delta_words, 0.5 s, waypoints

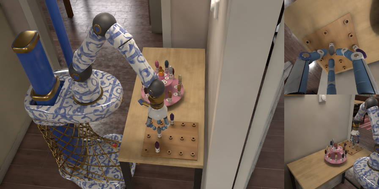R -21 1145 872, 0 100 0, 91 0 43, 27, tips 0 -21 146, 19 10 146, -19 10 147. Base. Camera 2070, -6 73 68, 100 9 0

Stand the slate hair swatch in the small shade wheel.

R right 1 down 26 cw 1 close 11t500506500i496498500m506497500 B500500500
